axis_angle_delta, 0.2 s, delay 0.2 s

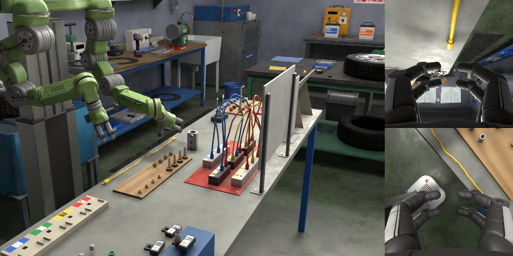R 326 -105 113, 17 21 -96, 77 -64 0, 27, tips 18 -21 131, 18 22 131, -18 22 130, -18 -22 130. L 421 286 61, -4 79 -62, -100 -5 0, 27, tips 18 22 131, 18 -22 131, -18 -21 131, -18 22 130. Base. Camera 1338 -1328 720, -43 84 -34, 89 45 1

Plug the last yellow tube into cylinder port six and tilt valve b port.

right position: 0.0 0.0 0.0; gripper: 2.7; thumb: 0.0 0.0 0.0; index: 0.0 -0.1 0.0; middle: 0.0 0.0 0.0; ring: 0.0 0.0 0.0
left position: -0.1 0.6 -4.5; rotation: 0.05 0.01 -1.00 2.5; gripper: 2.7; thumb: 0.0 0.0 0.0; index: 0.0 0.0 0.0; middle: 0.0 0.0 0.0; ring: 0.0 0.0 0.0
base: 0.0 0.0 0.0
